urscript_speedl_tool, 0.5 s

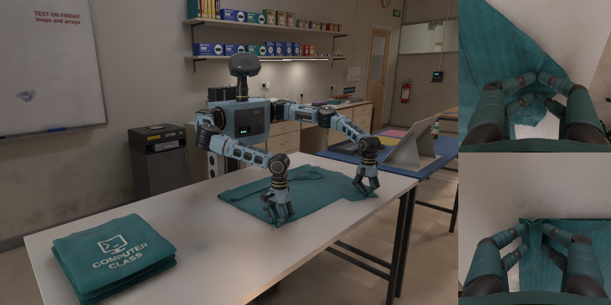R 169 551 1003, 0 100 0, -65 0 76, 21, tips 19 -19 129, 19 18 129, -19 18 129, -19 -17 129. L 599 553 1243, 0 100 0, 64 -1 -77, 1, tips 18 11 126, 19 -6 124, -19 -8 126, -19 8 125. Base. Camera 1346, -1 27 96, 100 3 0

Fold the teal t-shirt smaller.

speedl(in_tool([0.000, 0.010, 0.004, 0.00, 0.00, 0.00]), a=5) # right
rq_move(255) # right
set_thumb([0.000, 0.012, -0.001]) # right
set_index([0.000, -0.009, 0.000]) # right
set_middle([0.000, -0.010, 0.000]) # right
set_ring([0.000, 0.010, -0.001]) # right
speedl(in_tool([0.000, -0.011, 0.005, 0.00, 0.00, 0.00]), a=5) # left
rq_move(251) # left
set_thumb([0.000, 0.014, 0.011]) # left
set_index([0.000, -0.030, 0.021]) # left
set_middle([0.000, -0.028, 0.021]) # left
set_ring([0.000, 0.029, 0.021]) # left
set_base([0.000, 0.000, 0.000])
